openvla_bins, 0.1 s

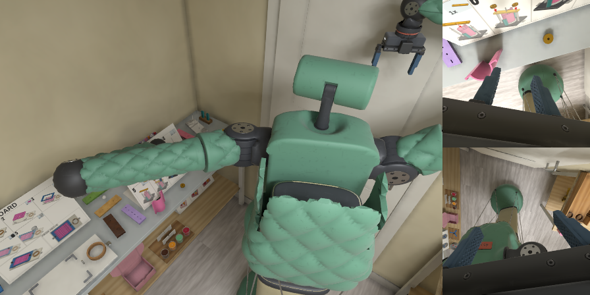R 591 -271 982, 4 73 69, 98 11 -18, 110. L -286 152 1467, 5 72 69, 93 -28 23, 48. Base. Camera 1289, -4 -72 -69

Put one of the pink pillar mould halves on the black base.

128 128 128 128 128 128 255 121 139 124 128 127 127 104 128 128 128
